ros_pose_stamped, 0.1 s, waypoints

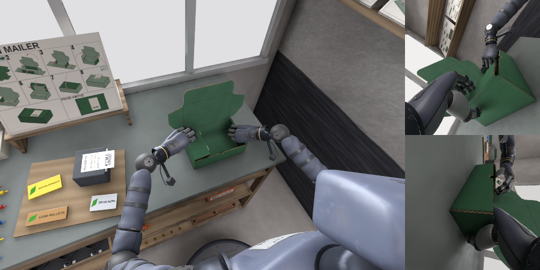R 602 -132 23, 72 8 -69, -5 100 7, 6, tips 14 34 124, 21 54 124, 4 56 124, -12 58 122, -28 58 109. L 577 88 77, 54 -48 -69, -15 75 -64, 43, tips 15 -17 124, 21 -74 125, 4 -75 125, -12 -76 122, -28 -77 109. Base. Camera 93 216 810, 55 -21 -81, -27 -96 7
right_pose: {position: {x: 0.6023, y: -0.1324, z: 0.0231}, orientation: {x: -0.008, y: 0.919, z: 0.043, w: 0.392}}
right_gripper: {position: 0.0059}
right_thumb: {thumb_x: 0.0143, thumb_y: 0.0340, thumb_z: 0.1241}
right_index: {index_x: 0.0210, index_y: 0.0537, index_z: 0.1242}
right_middle: {middle_x: 0.0037, middle_y: 0.0561, middle_z: 0.1244}
right_ring: {ring_x: -0.0123, ring_y: 0.0575, ring_z: 0.1216}
right_little: {little_x: -0.0279, little_y: 0.0582, little_z: 0.1094}
left_pose: {position: {x: 0.5768, y: 0.0881, z: 0.0771}, orientation: {x: -0.164, y: 0.905, z: -0.309, w: 0.242}}
left_gripper: {position: 0.0430}
left_thumb: {thumb_x: 0.0145, thumb_y: -0.0167, thumb_z: 0.1242}
left_index: {index_x: 0.0212, index_y: -0.0743, index_z: 0.1254}
left_middle: {middle_x: 0.0041, middle_y: -0.0752, middle_z: 0.1253}
left_ring: {ring_x: -0.0124, ring_y: -0.0758, ring_z: 0.1217}
left_little: {little_x: -0.0278, little_y: -0.0771, little_z: 0.1094}
base: {forward: 0.0000, left: 0.0000, turn_left: 0.000}

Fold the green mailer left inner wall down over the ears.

right_pose: {position: {x: 0.6030, y: -0.1300, z: 0.0149}, orientation: {x: -0.010, y: 0.915, z: 0.047, w: 0.401}}
right_gripper: {position: 0.0001}
right_thumb: {thumb_x: 0.0169, thumb_y: 0.0479, thumb_z: 0.1197}
right_index: {index_x: 0.0208, index_y: 0.0511, index_z: 0.1232}
right_middle: {middle_x: 0.0039, middle_y: 0.0554, middle_z: 0.1243}
right_ring: {ring_x: -0.0125, ring_y: 0.0551, ring_z: 0.1205}
right_little: {little_x: -0.0279, little_y: 0.0565, little_z: 0.1093}
left_pose: {position: {x: 0.5782, y: 0.0871, z: 0.0752}, orientation: {x: -0.164, y: 0.904, z: -0.312, w: 0.242}}
left_gripper: {position: 0.0410}
left_thumb: {thumb_x: 0.0148, thumb_y: -0.0193, thumb_z: 0.1246}
left_index: {index_x: 0.0217, index_y: -0.0730, index_z: 0.1254}
left_middle: {middle_x: 0.0042, middle_y: -0.0749, middle_z: 0.1254}
left_ring: {ring_x: -0.0124, ring_y: -0.0749, ring_z: 0.1217}
left_little: {little_x: -0.0277, little_y: -0.0770, little_z: 0.1094}
base: {forward: 0.0000, left: 0.0000, turn_left: 0.001}
